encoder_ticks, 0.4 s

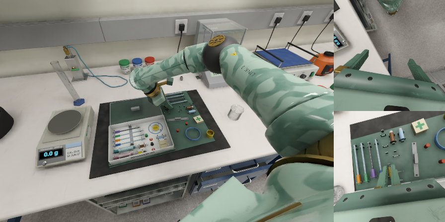R joints 100 25 -122 71 122 -110 9, 543 -310 34, -16 -52 -84, -96 30 0, 9. L joints 147 86 -120 128 -122 128 -148, 342 382 237, 0 -1 -100, -57 82 0, 110. Torso joints 298. Base. Camera 149 -43 508, 57 -37 -73, -54 -84 0
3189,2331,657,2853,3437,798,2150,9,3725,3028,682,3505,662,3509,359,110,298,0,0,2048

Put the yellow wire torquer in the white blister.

3221,2336,654,2883,3467,773,2173,7,3725,3029,682,3505,662,3509,359,110,298,0,0,2048
